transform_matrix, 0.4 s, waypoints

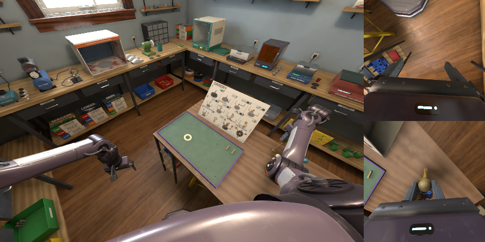R 349 -712 160, -1 1 -100, -24 -97 -1, 37. L 459 233 42, 0 0 -100, 0 100 0, 110. Base. Camera 131 -22 756, 64 -17 -75, -26 -97 0
right matrix: 0.970 -0.242 -0.006 0.349 -0.242 -0.970 0.007 -0.712 -0.007 -0.005 -1.000 0.160; gripper: 0.037
left matrix: -1.000 0.001 0.000 0.459 0.001 1.000 0.000 0.233 0.000 0.000 -1.000 0.042; gripper: 0.110
base: 0.000 0.000 0.000

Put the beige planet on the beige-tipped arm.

right matrix: 0.970 -0.242 -0.004 0.350 -0.242 -0.970 0.004 -0.718 -0.005 -0.003 -1.000 0.155; gripper: 0.028
left matrix: -1.000 0.000 0.000 0.459 0.000 1.000 0.001 0.233 0.000 0.001 -1.000 0.042
